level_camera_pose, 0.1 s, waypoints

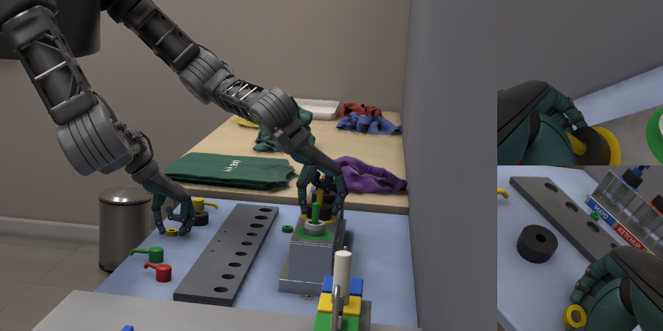R -153 544 1639, 0 100 0, 100 0 8, 29, tips 15 25 125, 24 69 125, 6 68 126, -10 40 66. L 163 434 1478, 0 100 1, -99 0 -15, 44, tips 18 -15 125, 24 -75 126, 5 -73 125, -10 -43 56. Base. Camera 559, 1 23 97, 100 -4 0
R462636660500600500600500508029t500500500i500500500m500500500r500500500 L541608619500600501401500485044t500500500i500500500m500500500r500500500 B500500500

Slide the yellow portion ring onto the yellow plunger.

R462636660500600500600500507020t500504500i500495500m500494500 L541608619500600501401500485052t501504500i500495500m499496500r500501501
